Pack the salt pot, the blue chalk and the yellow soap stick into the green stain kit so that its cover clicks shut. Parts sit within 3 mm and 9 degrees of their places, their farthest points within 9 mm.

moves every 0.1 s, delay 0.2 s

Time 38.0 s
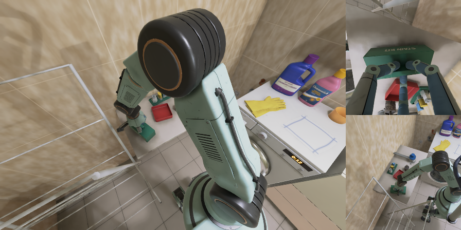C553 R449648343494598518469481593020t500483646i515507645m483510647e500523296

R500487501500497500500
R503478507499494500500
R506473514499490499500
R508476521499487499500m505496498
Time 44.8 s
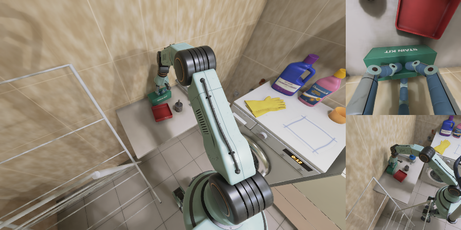C553 R474646411481598503402481495016t500488643i512506645m483512647e513551335

R500497501
R500497502
Rt500501499
Rm506496498
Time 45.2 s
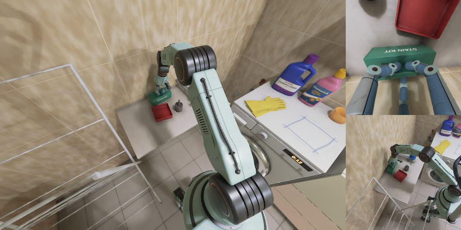C553 R474646411481598502402481495017t500486645i513506645m482511647e513551334

Ri498500500
R500500500500500500500
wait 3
Ri499500499m505497498
Rt500501500m502499499
Rt500499500i501500500m499500500
Rt500497500i502502500m497501500
Rt500495500i504503501m496502500
Rt500492501i507505501m496502499
Rt500491501i506505501m498501499
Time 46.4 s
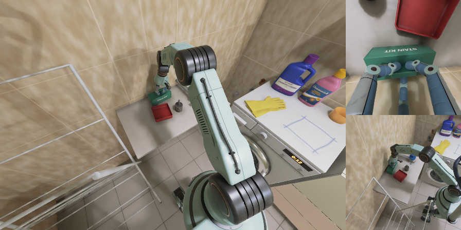C553 R474646411481598502402481495022t500483644i514507645m480512647e513551334

Rt500494502i505504501
Rt500494502m500499500
R500495500
R501486501t500494502
